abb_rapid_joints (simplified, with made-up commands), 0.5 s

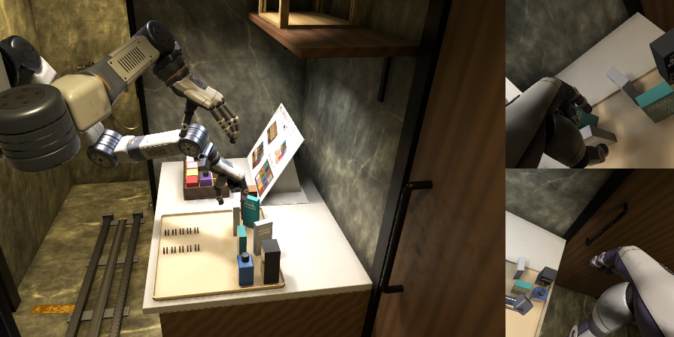R joints 92 4 -79 84 -126 93 -104, 587 91 447, 0 0 -100, 100 0 0, 96, tips 15 -12 123, 21 106 124, 4 106 125, -13 107 122, -28 104 102. L joints 24 19 -18 91 6 -78 34, 618 254 166, -1 -1 -100, -96 -28 1, 31, tips 15 -15 124, 15 -79 125, 6 -43 74, -10 -40 66, -22 -39 59. Torso joints 907. Base. Camera 743 -685 772, -6 88 -47, 100 8 1
T_ROB_R: MoveAbsJ [91.5,4.2,-79.1,84.4,-126.0,93.1,-104.3], v10, fine, tool0;
T_ROB_R: g_MoveTo 96.0;
T_ROB_R: Set_thumb [14.9,-12.0,123.1];
T_ROB_R: Set_index [21.1,105.6,124.2];
T_ROB_R: Set_middle [3.9,106.3,125.3];
T_ROB_R: Set_ring [-12.5,106.7,121.6];
T_ROB_R: Set_little [-28.1,104.4,102.2];
T_ROB_L: MoveAbsJ [24.0,19.3,-18.3,91.3,5.8,-77.6,33.6], v10, fine, tool0;
T_ROB_L: g_MoveTo 31.2;
T_ROB_L: Set_thumb [15.4,-14.8,124.2];
T_ROB_L: Set_index [15.3,-78.6,125.4];
T_ROB_L: Set_middle [6.5,-43.4,74.1];
T_ROB_L: Set_ring [-9.9,-40.1,65.8];
T_ROB_L: Set_little [-21.8,-39.5,59.5];
Set_torso [906.8];
Set_base [0.0,0.0,0.0];

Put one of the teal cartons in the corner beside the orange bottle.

T_ROB_R: MoveAbsJ [91.6,4.1,-79.1,84.4,-126.0,93.2,-104.3], v10, fine, tool0;
T_ROB_L: MoveAbsJ [31.6,12.2,-28.8,80.3,0.4,-75.2,42.6], v200, fine, tool0;
T_ROB_L: g_MoveTo 31.6;
T_ROB_L: Set_thumb [15.3,-14.8,124.2];
T_ROB_L: Set_index [15.6,-78.2,125.4];
T_ROB_L: Set_middle [6.2,-43.5,73.8];
T_ROB_L: Set_ring [-9.9,-40.0,65.8];
T_ROB_L: Set_little [-21.6,-39.5,59.6];
